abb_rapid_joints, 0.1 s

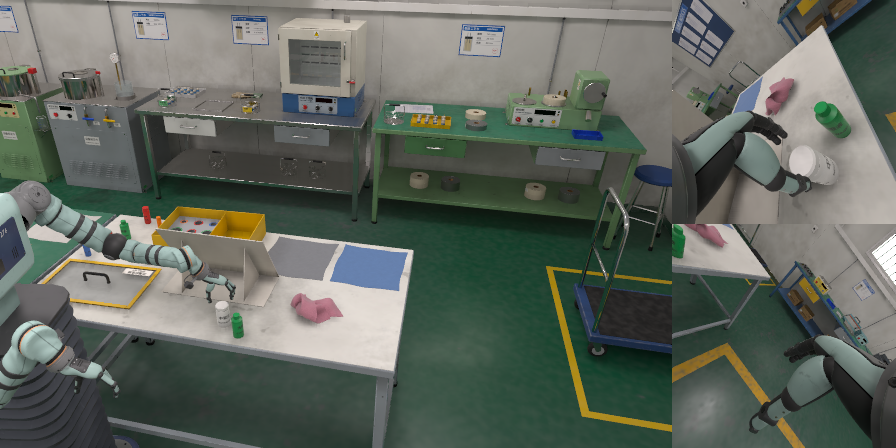R joints 12 15 5 130 61 -130 55, 409 -271 235, 0 0 -100, 100 0 0, 81, tips 13 -10 103, 18 89 104, 3 90 105. L joints 35 22 -20 74 31 -85 69, 588 251 117, 0 0 -100, -94 -35 0, 60, tips 13 -4 104, 18 -76 105, 3 -76 105. Torso joints 371. Base. Camera 1021 -1142 1232, -2 86 -50, 100 3 1
T_ROB_R: MoveAbsJ [12.1,15.1,5.2,129.7,61.0,-129.6,55.1], vmax, fine, tool0;
T_ROB_R: g_MoveTo 80.6;
T_ROB_R: Set_thumb [12.6,-10.3,103.3];
T_ROB_R: Set_index [17.8,89.0,104.3];
T_ROB_R: Set_middle [3.4,89.6,105.3];
T_ROB_L: MoveAbsJ [35.2,22.4,-20.3,74.2,31.3,-84.6,69.3], vmax, fine, tool0;
T_ROB_L: g_MoveTo 59.6;
T_ROB_L: Set_thumb [13.0,-3.5,104.4];
T_ROB_L: Set_index [17.6,-75.7,105.3];
T_ROB_L: Set_middle [3.0,-75.8,104.9];
Set_torso [371.3];
Set_base [0.0,0.0,0.0];

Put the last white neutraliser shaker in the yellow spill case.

T_ROB_L: MoveAbsJ [34.8,21.9,-21.7,70.7,28.7,-79.5,68.8], vmax, fine, tool0;
T_ROB_L: g_MoveTo 59.8;
T_ROB_L: Set_thumb [13.0,-3.2,104.4];
T_ROB_L: Set_index [17.5,-75.9,105.3];
T_ROB_L: Set_middle [3.1,-75.9,104.9];
